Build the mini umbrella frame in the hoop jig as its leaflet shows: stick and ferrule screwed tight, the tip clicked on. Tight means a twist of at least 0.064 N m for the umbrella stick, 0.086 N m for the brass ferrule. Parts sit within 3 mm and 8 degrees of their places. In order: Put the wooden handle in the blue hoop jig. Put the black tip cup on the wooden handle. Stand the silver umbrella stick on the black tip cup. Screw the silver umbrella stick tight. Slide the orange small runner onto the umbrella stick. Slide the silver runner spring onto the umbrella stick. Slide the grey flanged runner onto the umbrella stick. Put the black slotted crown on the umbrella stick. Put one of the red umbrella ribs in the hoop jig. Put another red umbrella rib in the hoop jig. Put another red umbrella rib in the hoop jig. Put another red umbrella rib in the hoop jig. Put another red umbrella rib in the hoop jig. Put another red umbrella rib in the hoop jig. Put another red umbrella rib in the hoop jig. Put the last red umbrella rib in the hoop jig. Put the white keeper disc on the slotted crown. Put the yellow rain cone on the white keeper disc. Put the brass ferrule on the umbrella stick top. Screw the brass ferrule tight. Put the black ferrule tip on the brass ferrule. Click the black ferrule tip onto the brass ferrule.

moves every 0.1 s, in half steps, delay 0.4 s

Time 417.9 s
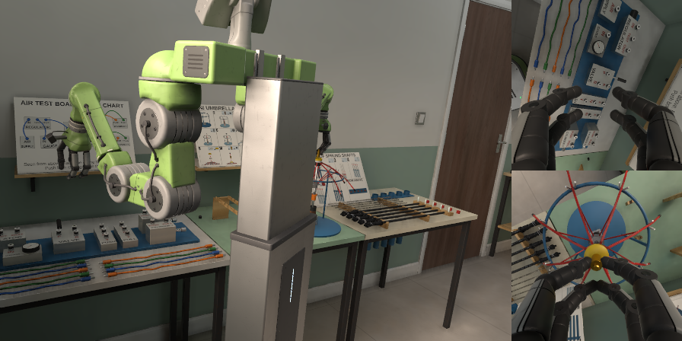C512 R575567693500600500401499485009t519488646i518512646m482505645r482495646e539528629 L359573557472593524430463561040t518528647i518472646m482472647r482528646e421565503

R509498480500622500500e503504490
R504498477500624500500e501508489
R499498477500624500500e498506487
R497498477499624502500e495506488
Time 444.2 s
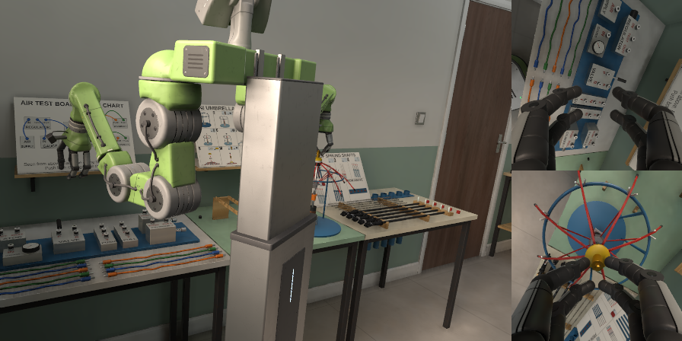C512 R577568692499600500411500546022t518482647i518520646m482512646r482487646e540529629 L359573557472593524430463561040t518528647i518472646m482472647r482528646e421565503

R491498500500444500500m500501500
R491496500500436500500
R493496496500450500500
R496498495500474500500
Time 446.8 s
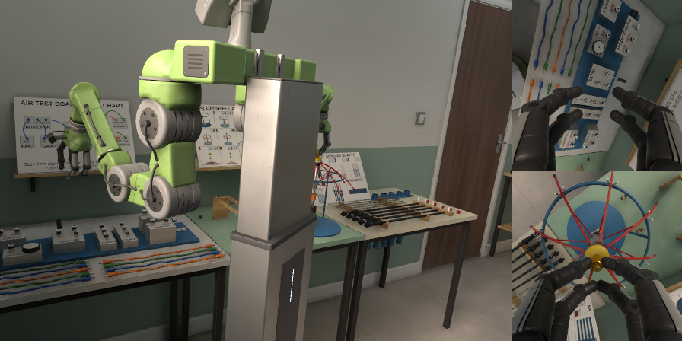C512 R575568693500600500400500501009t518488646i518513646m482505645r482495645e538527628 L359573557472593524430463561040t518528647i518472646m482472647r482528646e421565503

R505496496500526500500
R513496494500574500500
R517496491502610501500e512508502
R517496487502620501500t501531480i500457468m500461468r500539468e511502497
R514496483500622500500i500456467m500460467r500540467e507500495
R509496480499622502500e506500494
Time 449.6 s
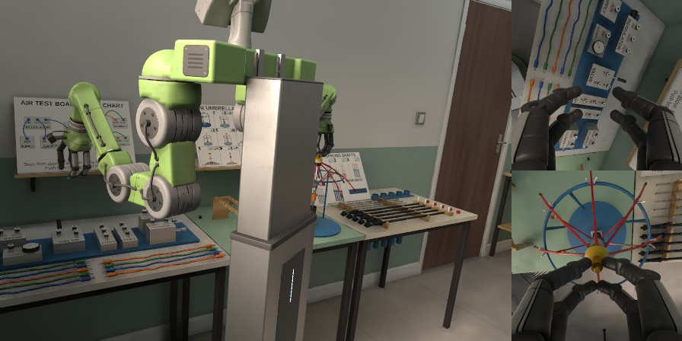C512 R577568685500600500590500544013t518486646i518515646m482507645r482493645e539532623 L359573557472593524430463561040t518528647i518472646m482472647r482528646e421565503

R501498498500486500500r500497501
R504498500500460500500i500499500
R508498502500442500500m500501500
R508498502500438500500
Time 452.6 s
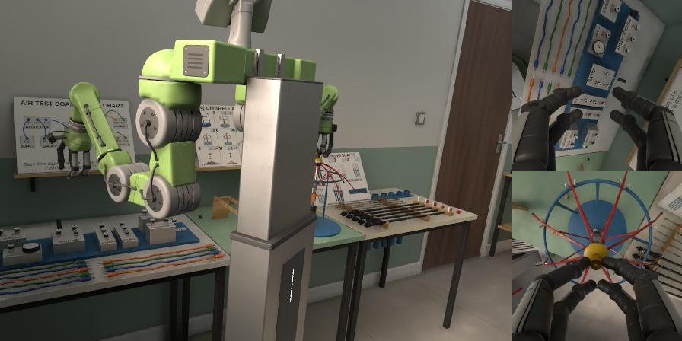C512 R579568685500600500560500580013t519485647i518514647m482507647r482492647e540529623 L359573557472593524430463561040t518528647i518472646m482472647r482528646e421565503

Rt500532480
Rm500460467
R500496496502504501500
R497496494502526501500
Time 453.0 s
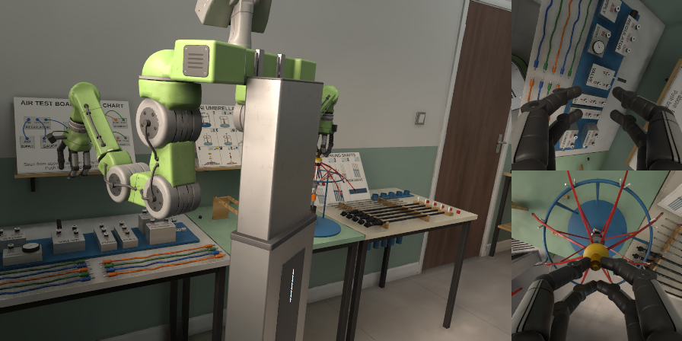C512 R579568685500600500560500580008t519487646i518511646m482504645r482495645e540530623 L359573557472593524430463561040t518528647i518472646m482472647r482528646e421565503

R496496491500550500500
R493496489500562500500
R492496491500560500500
R495496493500540500500
hold
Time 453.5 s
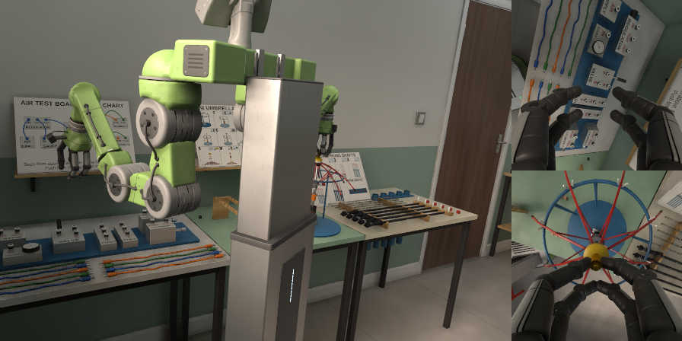C512 R579568685500600500566500575008t518488645i518511646m482504645r482495645e540530623 L359573557472593524430463561040t518528647i518472646m482472647r482528646e421565503

hold
hold
hold
hold
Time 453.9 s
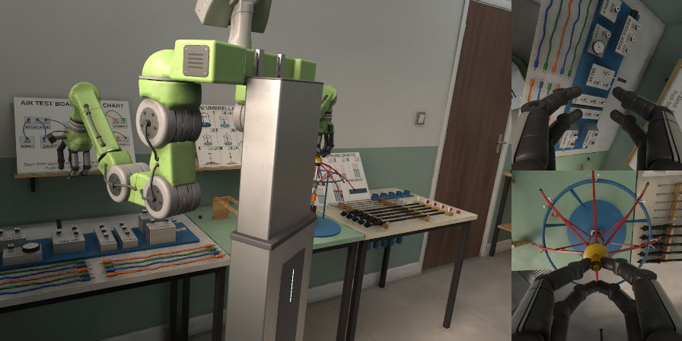C512 R577568684500600500589500545008t517488645i518511646m482504645r482495645e539533623 L359573557472593524430463561040t518528647i518472646m482472647r482528646e421565503

R500494496
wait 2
Rt501517492i500474487m500477486r500523487
Rt500501500i500499500m500499500r500501500
Rt500499500i500501500m500501500r500499500
Rt500499500i500501500m500501500r500499500
Rt500499499i500501499m500501499r500499499
Rt500498499i500501499m500502499r500498499
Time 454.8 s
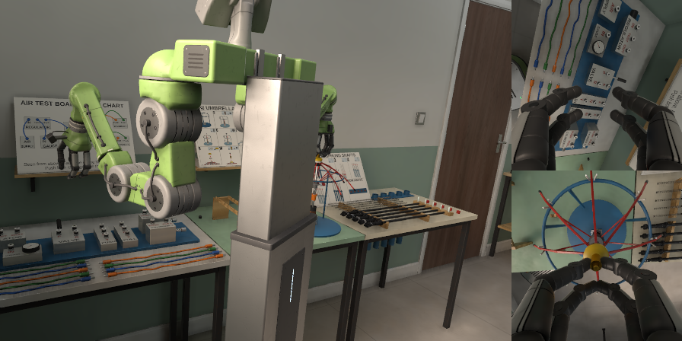C512 R577568684500600500589500545008t517488645i518511646m482505645r482495645e539533623 L359573557472593524430463561040t518528647i518472646m482472647r482528646e421565503

Rt501493500i500506499m500510500r500490500
Ri500506500m500511501r500489501
Rt501496501m500510502r500490502
Rt500500501i500502501m500506501
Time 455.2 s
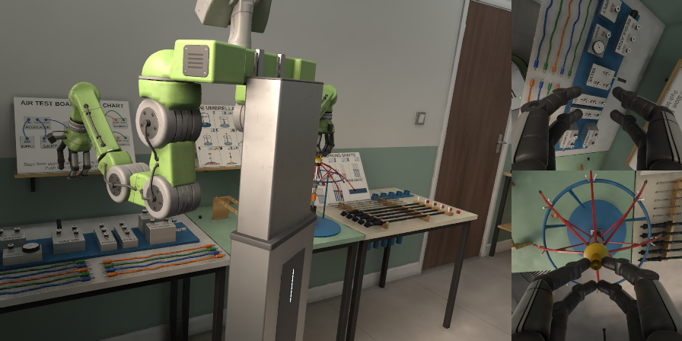C512 R577568684500600500590500544014t517485646i518514646m482507645r482493645e539533623 L359573557472593524430463561040t518528647i518472646m482472647r482528646e421565503

R504498498500486500500
R507498499500462500500t500501500e504490500
R508498502502442501500r500499500
R508498502502436501500
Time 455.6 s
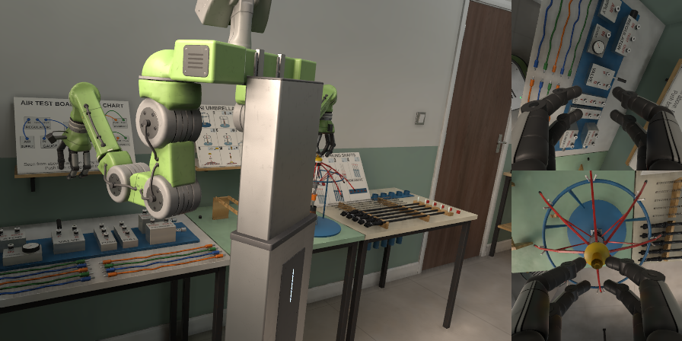C512 R577568684500600500590500544025t518479646i518520646m482518646r482482646e539533623 L359573557472593524430463561040t518528647i518472646m482472647r482528646e421565503

R506500501500450500500
R503498499501474498500
hold
R499498497500500500500
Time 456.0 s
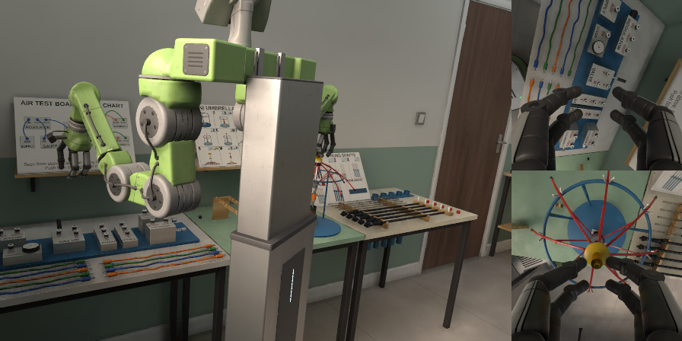C512 R579568685499600500573500569025t518480647i518520647m482520647r482481647e539531623 L359573557472593524430463561040t518528647i518472646m482472647r482528646e421565503

hold
hold
R501498498
Rt500503500i500497500m500497500r500503500
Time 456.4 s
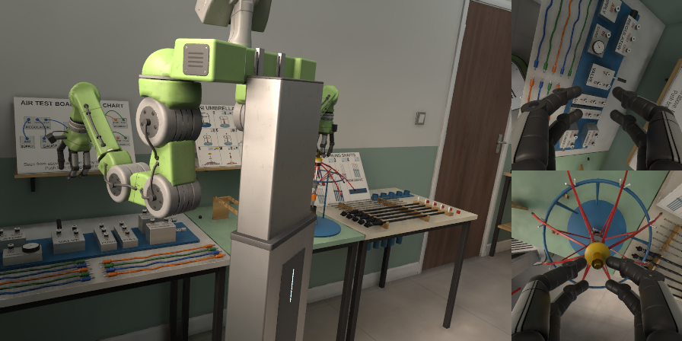C512 R579568685500600500559500580025t518480646i518520647m482520647r482480647e540530623 L359573557472593524430463561040t518528647i518472646m482472647r482528646e421565503

Rt500505500i500495500m500495500r500505500
R499496497i500495500r500505500
Rt500505500i500494500m500495500r500505500
Rt500505500i500494500m500495500r500505500
Rt500505500i500494500m500495500r500505500
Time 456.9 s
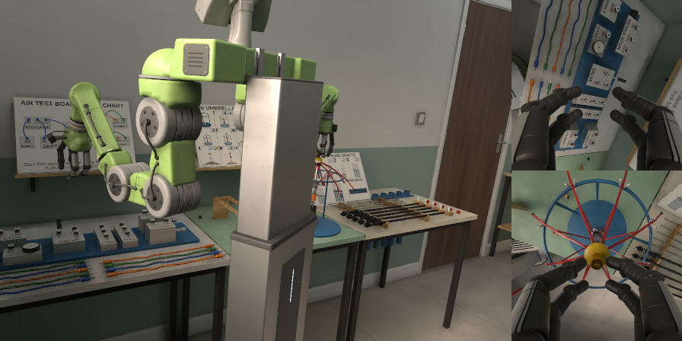C512 R579568685500600500560500580024t518480646i518520647m482520647r482480647e540530623 L359573557472593524430463561040t518528647i518472646m482472647r482528646e421565503

Rt500499500i500499499m500495500r500505500
Rm500495500r500505500
Rm500495500r500505500
Rm500495500r500505500
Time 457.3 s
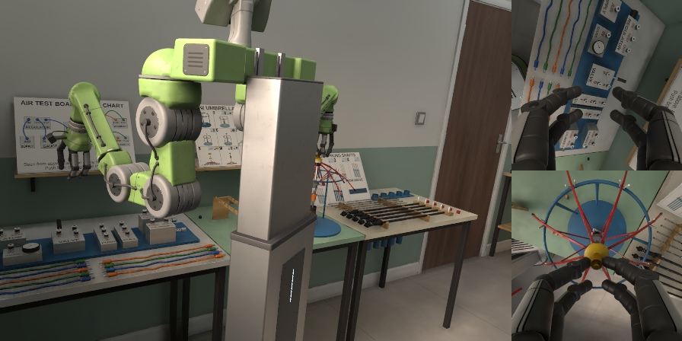C512 R579568685500600500560500580013t518486647i518514647m482514647r482486647e540529623 L359573557472593524430463561040t518528647i518472646m482472647r482528646e421565503

Rt500508497i500489496m500491496r500509496
Rt500521490i500471485m500474483r500526483
Rt500532481i500457471m500461468r500540468
Rt500533479i500455466m500459465r500541465
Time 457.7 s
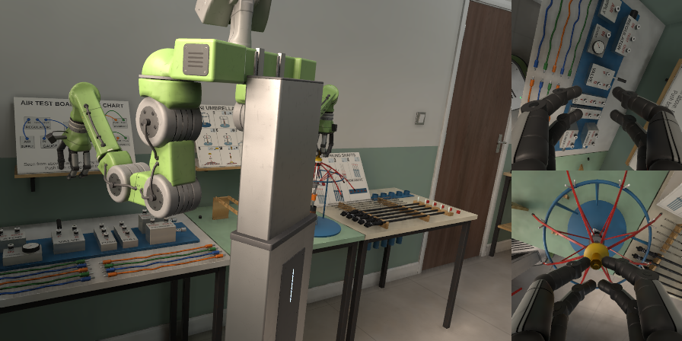C512 R579568685500600500560500580014t518485647i518514647m482509647r482491647e540529623 L359573557472593524430463561040t518528647i518472646m482472647r482528646e421565503

hold
Rt501527484i500461474m500465474r500535473
Rt501521489i500469482m500472482r500528482
Rt500515494i500477489m500480489r500520489
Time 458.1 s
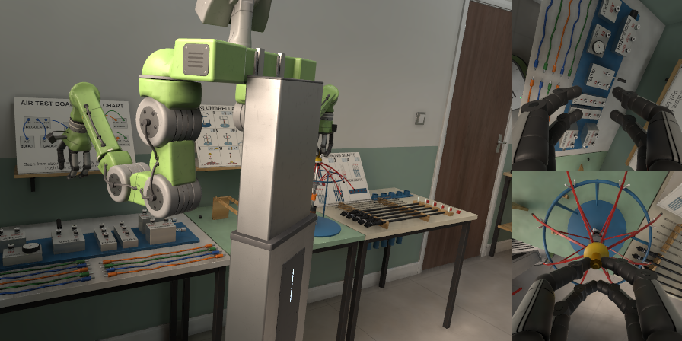C512 R579568685500600500560500580008t518488646i518512646m482505645r482495645e540530623 L359573557472593524430463561040t518528647i518472646m482472647r482528646e421565503

R500498496502504501500m500481489
R497498494502526501500
R494498490500550500500
R494498490500562500500
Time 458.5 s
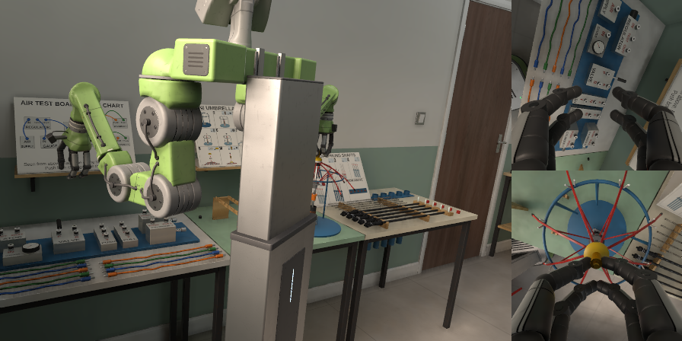C512 R579568685500600500560500580008t519488646i518512646m482505645r482495645e540530623 L359573557472593524430463561040t518528647i518472646m482472647r482528646e421565503

R493498492500560500500
R497498494500538500500
R498498495500516500500t502519490i500472485m500475485r500525485
R500498496t502523488i500468481m500471481r500529481
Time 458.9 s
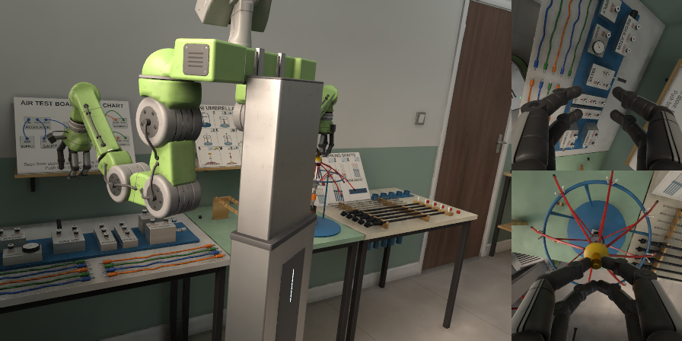C512 R578568684500600500577500564009t517487646i518512646m482505645r482495645e539531623 L359573557472593524430463561040t518528647i518472646m482472647r482528646e421565503

Rt501521489i500470482m500472482r500528482
Rt501515493i500478489m500480489r500520489
Rt500517492i500475487m500478487r500522487
R499498497t500515493i500478489m500480489r500520489e500492500 Le500502500
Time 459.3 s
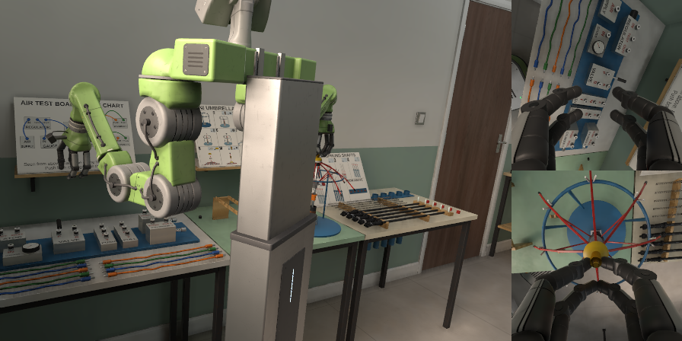C512 R577568684500600500590500544007t518488646i518511646m482505645r482495645e539533623 L359573557472593524430463561040t518528647i518472646m482472647r482528646e421565503

hold
hold
hold
Rt501513494i499481491m500483491r500518491
Rt501510496i499485494m500487494r500513494
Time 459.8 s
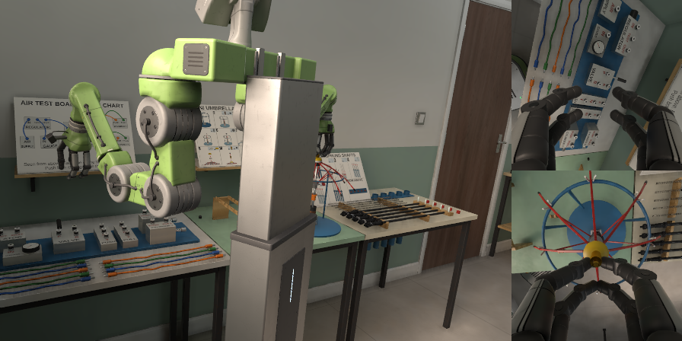C512 R577568684500600500590500544007t518488646i518511646m482505645r482495645e539532623 L359573557472593524430463561040t518528647i518472646m482472647r482528646e421565503

R501498498500496500500t501507497i499489495m500491496r500510495
R501498498500494500500t500506498i499491497m500493497r500507497
R502500497500494500500t500505498i499493497m500495497r500506497
R502500497500494500500t500504499i499494498m500496498r500504498
R505500496500494500500i499495498m500497498
R504500498500494500500t500503499m500497499r500503499
R502500497
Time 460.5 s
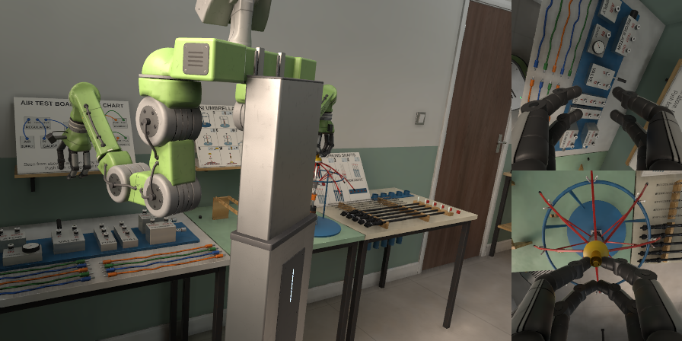C512 R577568684500600500589500546009t518487646i518512646m482506646r482494646e539532623 L359573557472593524430463561040t518528647i518472646m482472647r482528646e421565503

R500500496500498500500
hold
hold
Rt500503499i500496499m500497499r500503499
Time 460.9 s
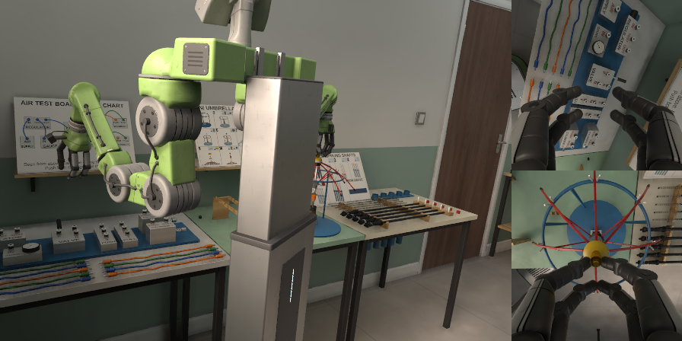C512 R578568684500600500587500550010t518487647i518512646m482507646r482494646e539532623 L359573557472593524430463561040t518528647i518472646m482472647r482528646e421565503

R501498498t500501500i500499500m500499500r500501500
Rt500499500i500501500m500501500r500499500
Rt500498500i500501500m500501500r500499500
Rt500498500i500502500m500502500r500498500
Rt500497500i500503500m500503500r500497500
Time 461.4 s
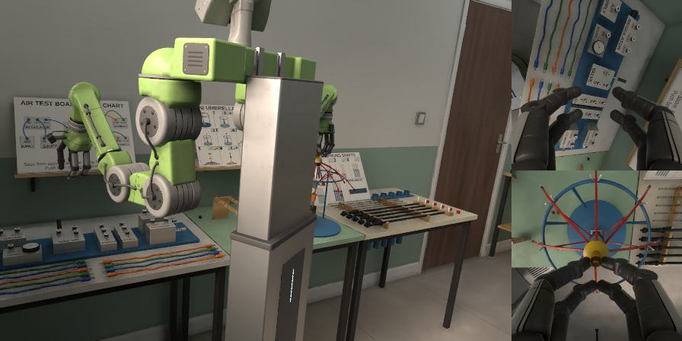C512 R578568684500600500586500551010t518487647i518512646m482507646r482494646e539532623 L359573557472593524430463561040t518528647i518472646m482472647r482528646e421565503

Rt500495500i500506500m500508500r500492500
Rt500493500i500507500m500512500r500487500
Rt500496499
hold
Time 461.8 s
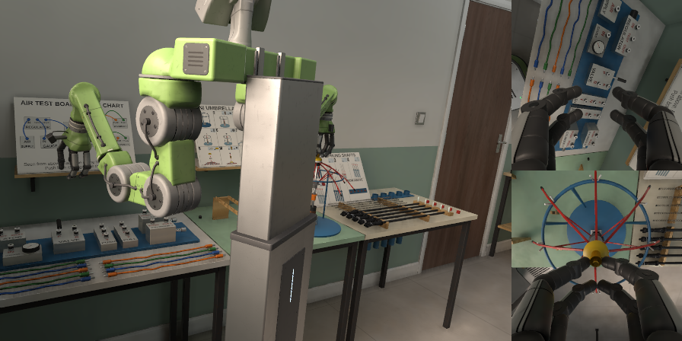C512 R578568684500600500586500551014t518484647i518514647m482509646r482492646e539532623 L359573557472593524430463561040t518528647i518472646m482472647r482528646e421565503

hold
hold
hold
hold
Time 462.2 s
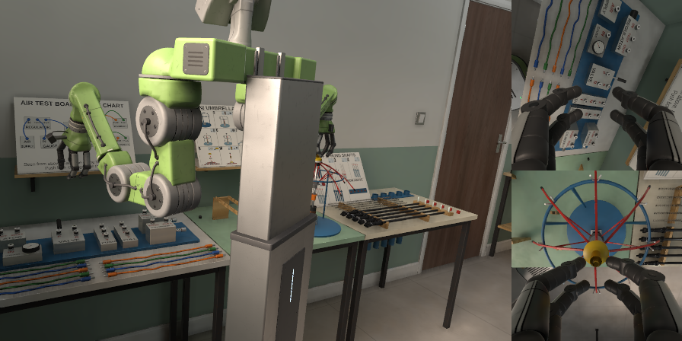C512 R578568684500600500586500551027t518478647i518521647m482519646r482481646e539532623 L359573557472593524430463561040t518528647i518472646m482472647r482528646e421565503

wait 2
R500496496
R500490496
R500480496
R499466497
R492454498501498498500t500499500i500501500m500502500r500498500
R471458502503496495500
R446468506503494490500
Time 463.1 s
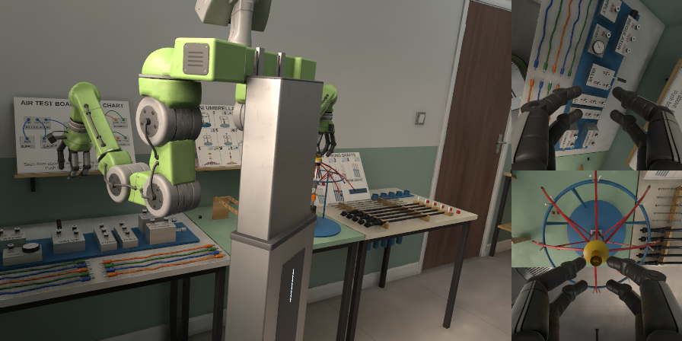C512 R578567684500600500586500551027t518479646i518522647m482521646r482479646e539531623 L359573557472593524430463561040t518528647i518472646m482472647r482528646e421565503

R418484511504490484500i500501500
R400494514505486480500
R390500516503484479500
R389504513503484479500
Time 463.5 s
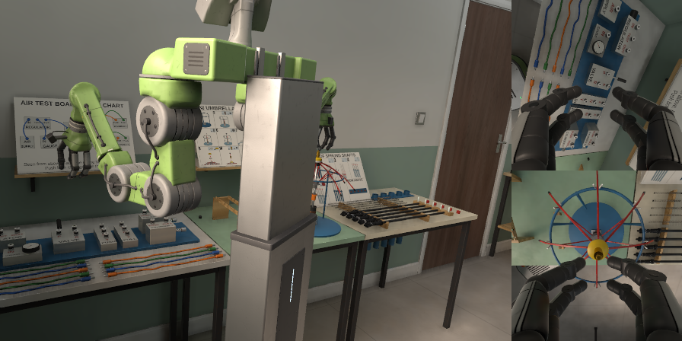C512 R576559685502600501586498552028t518478646i518522647m482522646r482478646e537525622 L359573557472593524430463561040t518528647i518472646m482472647r482528646e421565503

R396516501500480475500
R402532486499476474500e426546465
R408546471495472472500e430556453 Le499498502
R414556461493470471500
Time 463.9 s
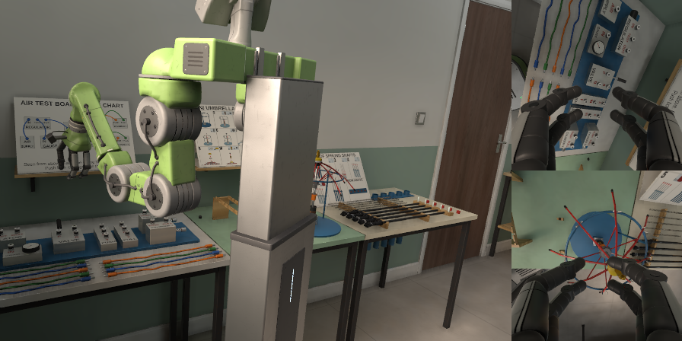C512 R556557688515599505579484559029t518478646i518523647m482523646r482477647e523531620 L359573557472593524430463561040t518528647i518472646m482472647r482528646e421565503

R415562456492468470500
R415562456490468469500
R415566454490468469500
R417566455492470470500
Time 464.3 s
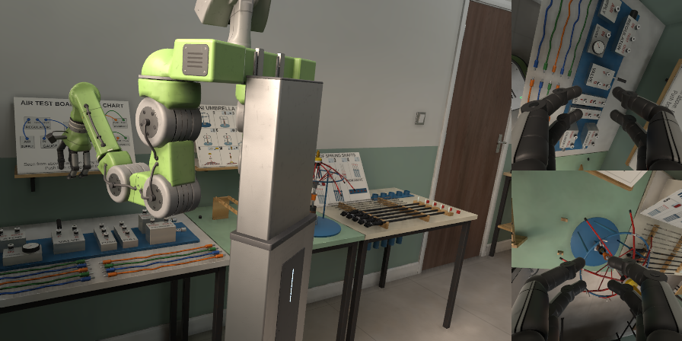C512 R535564687533594510564470571030t518478646i518523647m482523646r482477647e507541613 L359573557472593524430463561040t518528647i518472646m482472647r482528646e421565503

R418564454491474474500
R416562453490478481500
R417560451489482487500
R417560451490484490500
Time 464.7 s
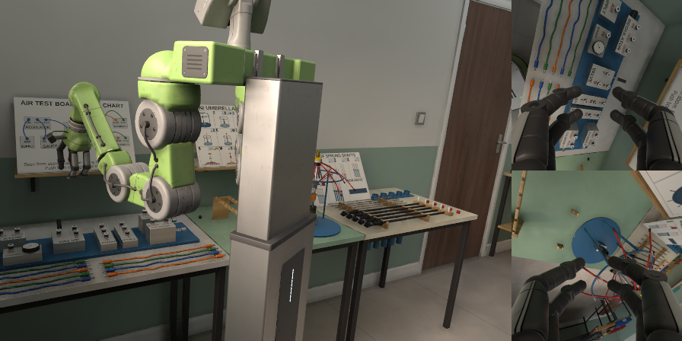C512 R520575679549586514541463584030t518478646i518523647m482523646r482477647e496556599 L359573557472593524430463561040t518528647i518472646m482472647r482528646e421565503

R419558452492486491500
R419558452492486491500
R419558452491486492500
R417560451491486492500
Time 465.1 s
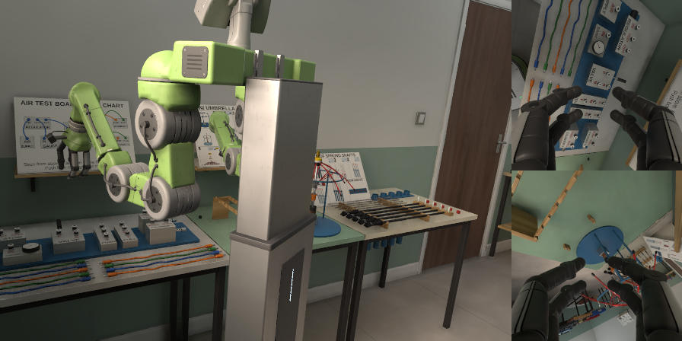C512 R500589669560577520516464592030t518478646i518523647m482523646r482477647e491564588 L359573557472593524430463561040t518528647i518472646m482472647r482528646e421565503

R416558453493486492500
R420556455493486492500
R426556468490484494500
R434554490489480496500
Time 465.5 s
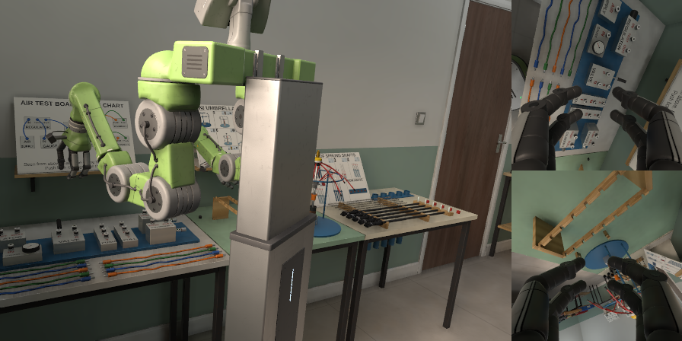C512 R483602659564574522503469595030t518478646i518523647m482523646r482477647e487568583 L359573557472593524430463561040t518528647i518472646m482472647r482528646e421565503

R448550528487472499500
R463546562486464501500
R474544586484460505500
R478544596483460506500
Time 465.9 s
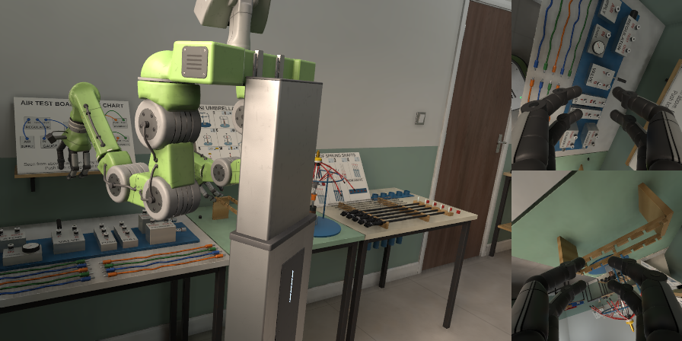C512 R466614650566571525491475596030t518478646i518523647m482523646r482477647e481572582 L359573557472593524430463561040t518528647i518472646m482472647r482528646e421565503

R481542599483458506500
R481542599485458506500
R480540597485458506500
R481538590485460506500
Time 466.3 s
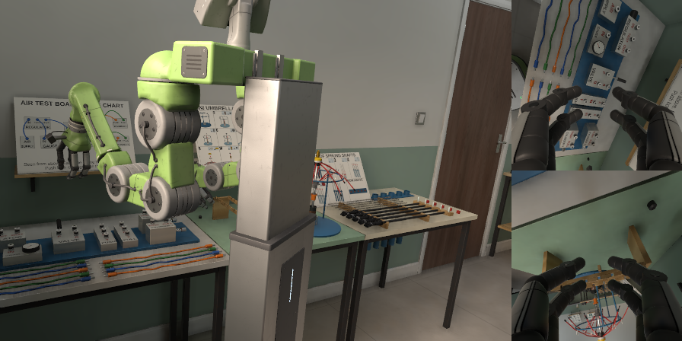C512 R456625661561573532468486594030t518478646i518523647m482523646r482477647e475578588 L359573557472593524430463561040t518528647i518472646m482472647r482528646e421565503

R485528572490468506500
R490518550494478506500
R497506526497488505500
hold
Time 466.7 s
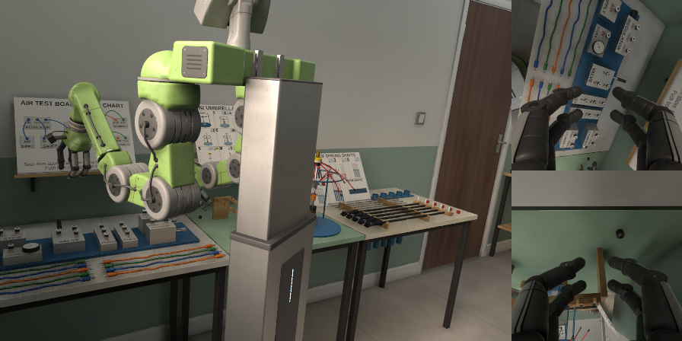C512 R451634682550578537443497582030t518478646i518523647m482523646r482477646e470579599 L359573557472593525430462561040t518528647i518472646m482472647r482528646e422565503

hold
hold
hold
hold
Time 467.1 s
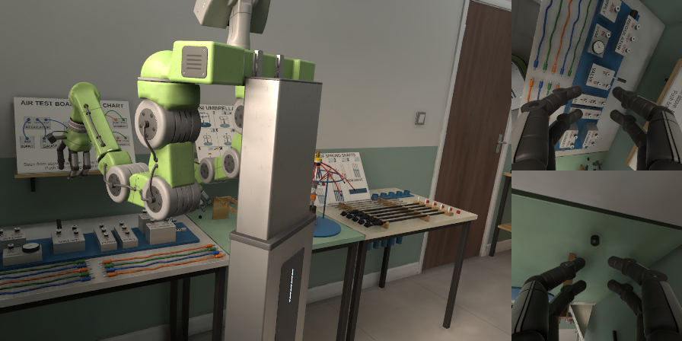C512 R448640692542582539431500573030t518478646i518523647m482523646r482477646e468577607 L359573557472593524430463561040t518528647i518472646m482472647r482528646e422565503

R502498501
R503498502
hold
hold
hold
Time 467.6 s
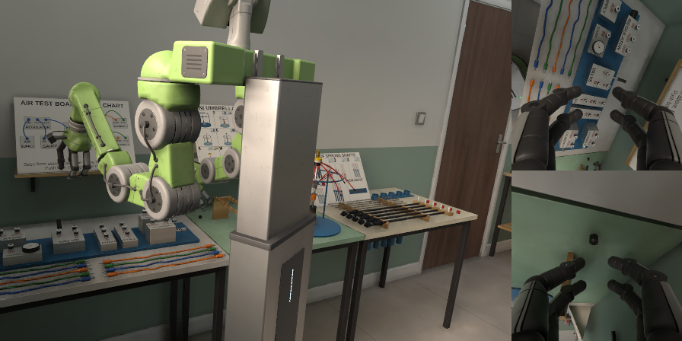C512 R448639693541582540430500572030t518478646i518523647m482523646r482477646e469577606 L359573557472593524430463561040t518528647i518472646m482472647r482528646e422565503

R501508494500502500500
R500522491501504498500
R500534488501506498500
R499536490500506500500
R499528493500504500500
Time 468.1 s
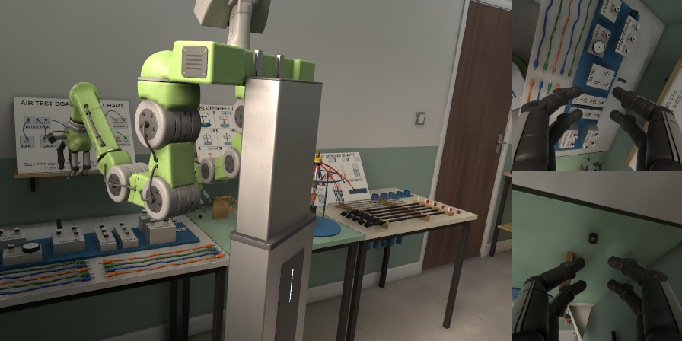C512 R449639694541582540430499572030t518478646i518523647m482523646r482477646e469577607 L359573557472593524430463561040t518528647i518472646m482472647r482528646e422565503

R500518496500502500500
hold
R501500498
hold
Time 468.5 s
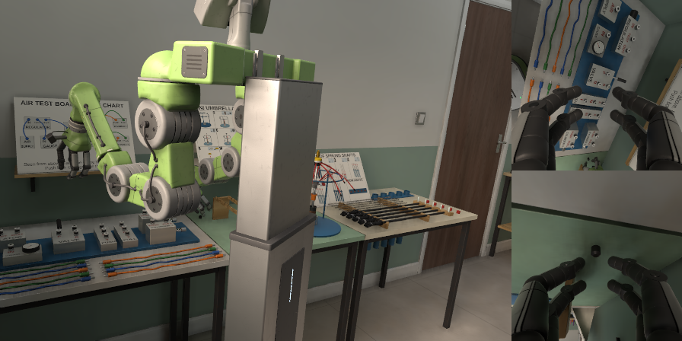C512 R449646692543582538433500575030t518478646i518523647m482523646r482477646e467578608 L359573557472593524430463561040t518528647i518472646m482472647r482528646e422565503

hold
Rt500502500i500497500m500498500r500503500
Rt500504500i500495500m500496500r500505500
hold
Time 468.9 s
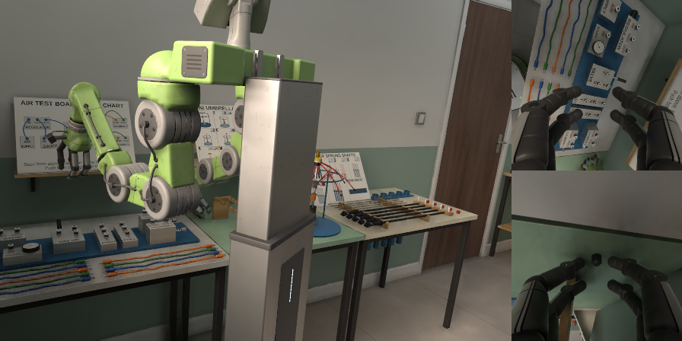C512 R449648692543582538434500575030t518478646i518523647m482523646r482477647e467578608 L359573557472593524430463561040t518528647i518472646m482472647r482528646e422565503

Rt500504500i500495500m500496500r500505500
Rt500504500i500495500m500496500r500505500
Ri500495500m500496500r500505500
Rt500504500i500495500m500496500r500505500
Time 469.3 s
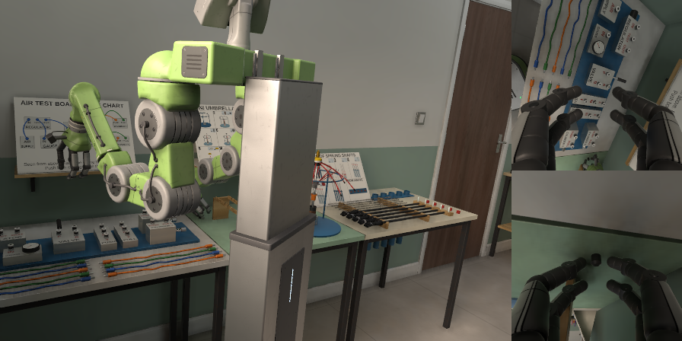C512 R448648692543582538434500575025t518480646i518521647m482521646r482480647e467578608 L359573557472593524430463561040t518528647i518472646m482472647r482528646e422565503

Rt500504501i500495500m500496501r500505500
Ri500495500m500496501r500505500
Rt500504500i500494500m500495500r500505500
Rt500499500i500499500m500494500r500505500
